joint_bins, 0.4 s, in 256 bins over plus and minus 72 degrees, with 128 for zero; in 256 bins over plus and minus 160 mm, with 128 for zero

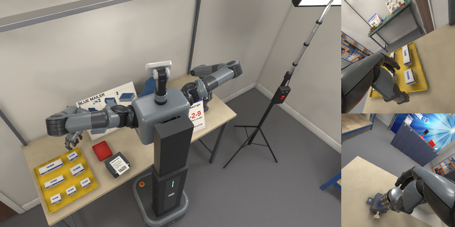R joints 71 111 -104 121 105 -88 -161, 274 -501 1011, 1 -1 -100, -100 5 -1, 43, tips 17 17 123, 26 76 124, 6 76 124, -13 41 67. L joints 74 113 -110 121 -114 82 -32, 279 490 996, 0 0 -100, 48 -88 0, 71, tips 17 -3 124, 27 -90 125, 6 -90 125, -13 -40 67. Torso joints 785. Base. Camera -695 363 2290, 56 -32 -76, -44 -89 5

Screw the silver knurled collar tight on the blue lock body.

128 128 128 128 128 128 128 94 128 124 128 128 125 128 128 124 128 128 128 128 128 128 128 128 128 128 128 189 128 128 128 128 128 128 128 128 128 128 128 128 128 128 128 128
